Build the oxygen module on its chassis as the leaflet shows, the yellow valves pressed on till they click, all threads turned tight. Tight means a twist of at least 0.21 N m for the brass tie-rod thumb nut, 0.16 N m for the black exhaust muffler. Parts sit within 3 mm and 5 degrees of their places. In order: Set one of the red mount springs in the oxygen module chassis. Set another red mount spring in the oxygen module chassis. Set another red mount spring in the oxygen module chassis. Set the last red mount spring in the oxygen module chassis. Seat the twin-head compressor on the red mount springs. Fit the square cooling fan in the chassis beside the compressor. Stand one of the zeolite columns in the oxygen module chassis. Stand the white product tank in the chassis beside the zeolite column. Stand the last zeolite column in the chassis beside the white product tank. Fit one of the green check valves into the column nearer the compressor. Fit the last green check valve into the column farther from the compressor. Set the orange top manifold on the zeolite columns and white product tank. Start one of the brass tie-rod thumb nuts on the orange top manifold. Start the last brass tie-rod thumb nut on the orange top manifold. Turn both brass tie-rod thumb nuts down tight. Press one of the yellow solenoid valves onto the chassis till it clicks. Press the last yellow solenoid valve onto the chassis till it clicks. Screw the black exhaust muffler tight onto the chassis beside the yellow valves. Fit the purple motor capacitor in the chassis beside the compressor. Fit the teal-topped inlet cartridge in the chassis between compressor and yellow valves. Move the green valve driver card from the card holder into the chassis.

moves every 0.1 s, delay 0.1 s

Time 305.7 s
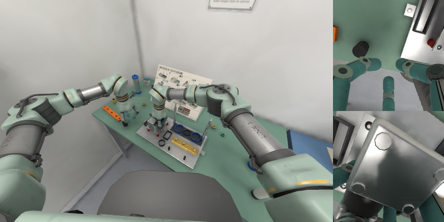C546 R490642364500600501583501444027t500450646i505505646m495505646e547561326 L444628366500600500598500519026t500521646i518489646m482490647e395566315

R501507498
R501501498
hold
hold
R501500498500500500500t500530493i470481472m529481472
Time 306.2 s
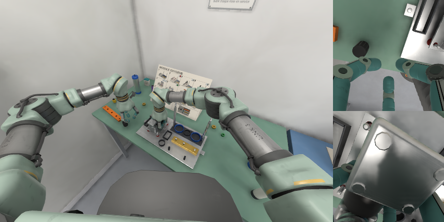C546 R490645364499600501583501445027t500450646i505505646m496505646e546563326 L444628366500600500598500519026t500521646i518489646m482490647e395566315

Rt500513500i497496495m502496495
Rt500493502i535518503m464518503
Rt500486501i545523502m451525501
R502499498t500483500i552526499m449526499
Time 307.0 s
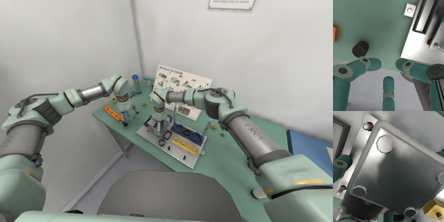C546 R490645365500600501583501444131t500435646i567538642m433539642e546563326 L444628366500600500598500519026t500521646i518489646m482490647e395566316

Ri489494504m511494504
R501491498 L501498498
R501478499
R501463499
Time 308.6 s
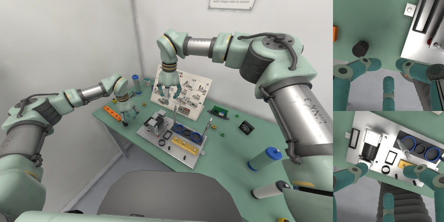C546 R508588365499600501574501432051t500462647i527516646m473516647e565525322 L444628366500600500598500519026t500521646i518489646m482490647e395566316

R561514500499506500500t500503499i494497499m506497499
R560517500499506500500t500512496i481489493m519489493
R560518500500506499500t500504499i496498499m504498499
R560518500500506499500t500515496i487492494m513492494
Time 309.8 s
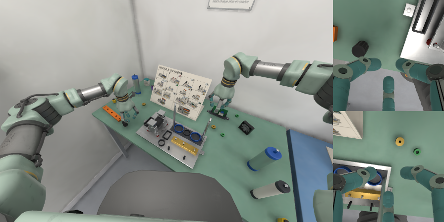C546 R575608367500600500556500417042t500471647i525514646m475514647e610538306 L444628366500600500598500519026t500521646i518489646m482490647e394566316

R560517500500506500500
R559517500500506500500
R559517500500506499500
R559518500500506499500
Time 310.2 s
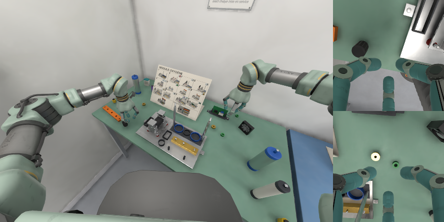C546 R597615367499600500550500413042t500471647i525514646m475514647e618543300 L444628366500600500598500519026t500521646i518489646m482490647e394566316

R559518500500506500500
R557519500501506500500
R554521500501505500500
R544524499500505499500
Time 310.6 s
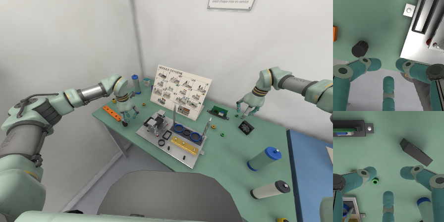C546 R619623368499600500543500410042t500471647i525514646m475514647e620549298 L444628367500600500598500519026t500521646i518489646m482490647e394566316

R531525499500504499500
R517521500
hold
R500502499
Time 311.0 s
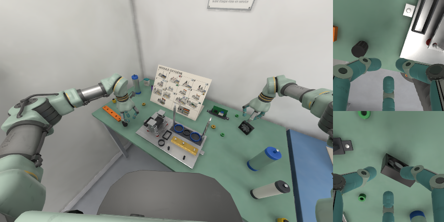C546 R628632368500600500540500408042t500471647i525514646m475514647e619555300 L444628366500600500598500519026t500521646i518489646m482490647e394566316

hold
hold
R499498498500501500500
hold
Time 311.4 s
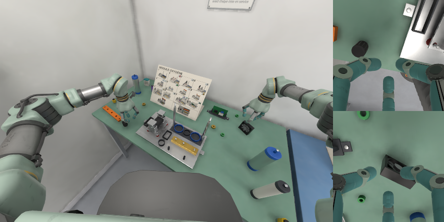C546 R628632368500600500539500408042t500471647i525514646m475514647e619554300 L444628366500600500598500519026t500521646i518489646m482490647e394566316

hold
R497504497
R496511495
R497520495
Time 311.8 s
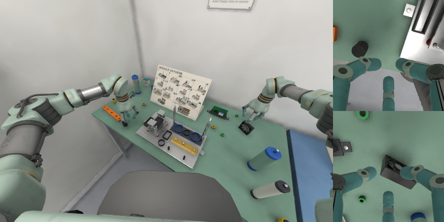C546 R628634368500600500539500408042t500471647i525514646m475514647e619556299 L444628366500600500598500519026t500521646i518489646m482490647e394566316

R498524497t500505500i497498500m504498500
R499521498i496498500m505497500
R499513499t500506500i496498500m505497500
R499505498t500505500i496498500m505497500
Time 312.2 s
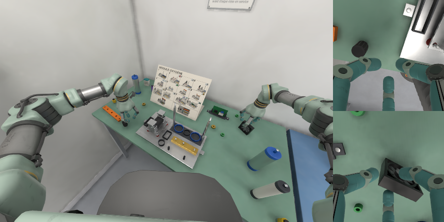C546 R627642367500600499539500408033t500476647i522512646m479512647e618560300 L444628366500600500598500519026t500521646i518489646m482490647e394566316

Rt500505500i496498500m505497500
Rt500505500i496498500m505497500
Rt500505500i496498500m505497500
Rt500506500i496498500m505497500
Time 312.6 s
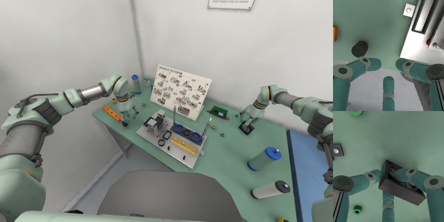C546 R627642367500600500539500408022t500482647i518510647m484509647e618561300 L444628366500600500598500519026t500521646i518489646m482490647e394566316

Rt500504498i496497498m506497497
Rt500511494i485491492m516491491
R499497498501499500500t500518489i476486484m524486483
R496487498501496500500t500520488i474486482m526485481
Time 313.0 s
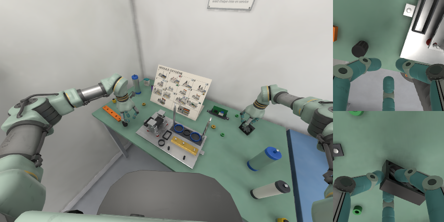C546 R627642367500600500539500408017t500485646i516509646m486508646e618561300 L444628366500600500598500519026t500521646i518489646m482490647e394566316

R491475497500491500500t500519489m526486482
R475470496500482500500t500518490i475487484
R457473493500472499500
R443481491500466500500
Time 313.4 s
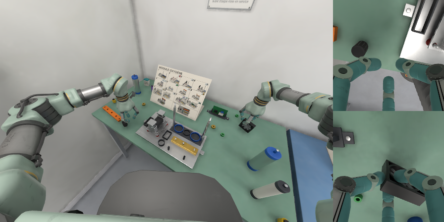C546 R619634366500600500558500418016t500486645i516509646m486507646e621554298 L444628366500600500598500519026t500521646i518489646m482490647e394566316

R437487490500464500500
R435491490500463500500
R435492491500463500500
R435493491499463500500
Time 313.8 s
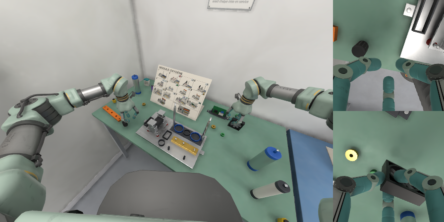C546 R596630363500600501589500454016t500486645i516509646m486507646e619550299 L444628367500600500598500519026t500521646i518489646m482490647e394566316

R436493491499464500500
R439493491500466500500
R447493491500469500500
R466495494500480501500
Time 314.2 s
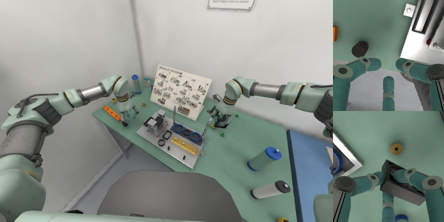C546 R573628360501600500600499498016t500486645i516509646m486507646e613547305 L444628366500600500598500519026t500521646i518489646m482490647e394566316

R485497497
Rm526487482
hold
R501498498
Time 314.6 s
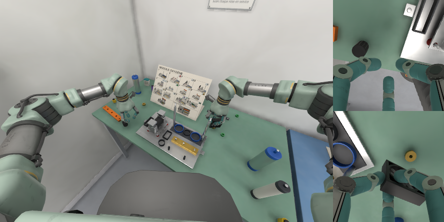C546 R569628360500600500600500505016t500486645i516509646m486508646e611547307 L444628366500600500598500519026t500521646i518489646m482490647e394566316

hold
B501501499
B504508490
B510519473
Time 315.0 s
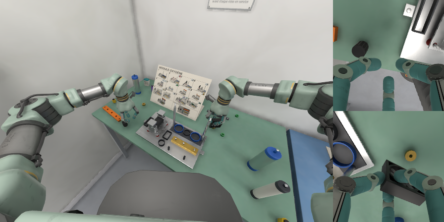C546 R569628360499600500600501505016t500486645i516509646m486508646e610547307 L444628367500600501598500519026t500521646i518489646m482490647e393566316

Rt500517491i474487484m527488482 B516530455
B521538444
R495499502 B523541440
B522539444
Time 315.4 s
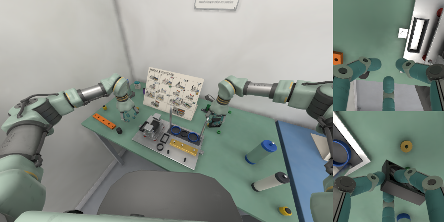C546 R569628361500600500600500505016t500486645i516509646m486508646e611547308 L444628367500600500598500519026t500521646i518489646m482490647e394566316

B517531454
Ri473488483 B510520471
B504509486
B502510486
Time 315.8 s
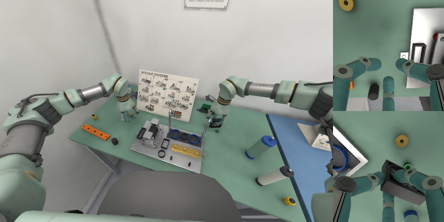C546 R571628359500600500600500505016t500486645i516509646m486508646e614546304 L445628365500600500598500518026t500521646i518489646m482490647e396566314

B504521471
R497498499500500499500 B508536453
B511545443
B512548441
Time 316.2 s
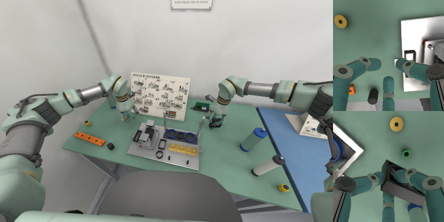C546 R568628361499600500600501505016t500486645i516509646m486508646e608547309 L442627367500600501598500519026t500521646i518489646m482490647e391566317

B511543446
B508533457
B504519474
B501508487
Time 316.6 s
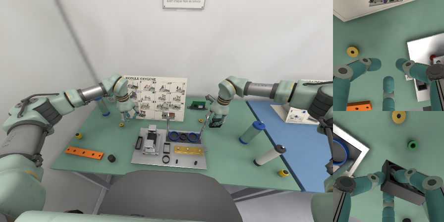C546 R571628359501600500600499505016t500486645i516509646m486508646e615547305 L446629366501600500598499519026t500521646i518489646m482490647e398566315

B499511484
R501498498 B498524467
B498538450
B499546441
